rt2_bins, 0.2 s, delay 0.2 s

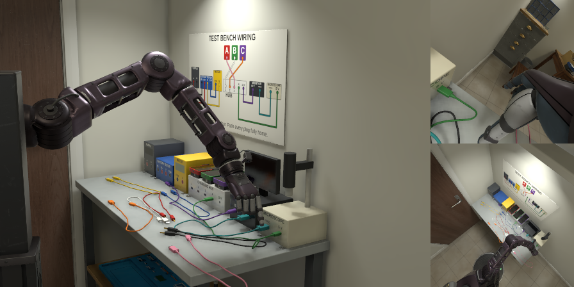R 24 -636 99, 2 -9 -100, -96 -28 0, 59, tips 14 -9 104, 13 89 104, 6 36 63, -8 34 55, -18 33 50. Base. Camera -1121 -243 523, 95 -25 -19, -25 -97 0

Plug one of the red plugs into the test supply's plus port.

0 126 128 128 128 128 128 63 128 128 128 128 128 128 128 128 128 128 128 128 128 128 128 137 128 128
